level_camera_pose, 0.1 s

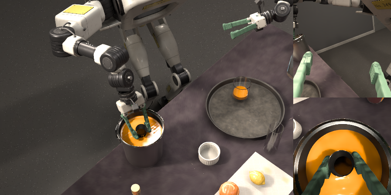R -117 1420 965, 24 89 -38, -84 0 -54, 41. L 290 1381 1484, -96 19 -22, -12 43 89, 124. Camera 1585, -5 78 63, 100 7 0
R471855491524589462416500446041 L572845621404519478488543589124

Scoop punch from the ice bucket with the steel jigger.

R471863492521592467416500446036
